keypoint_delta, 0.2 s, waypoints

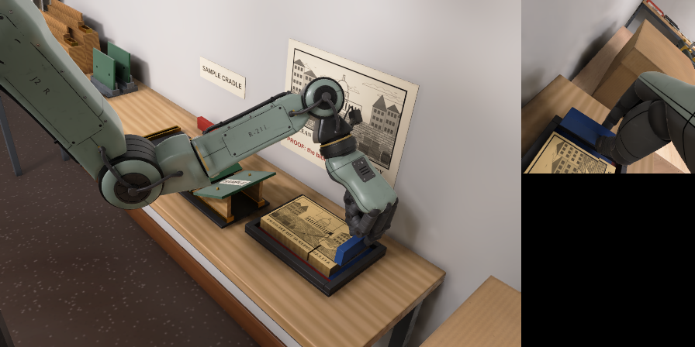R 215 555 657, 0 100 1, 67 1 -74, 2, tips 20 41 148, 21 71 150, 8 54 76, -14 52 67. Base. Camera 646, 3 55 84, 100 -5 0

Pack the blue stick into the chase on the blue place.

R498503500506500495500500502t502513496i502487496m500499501r500500500 B500500500
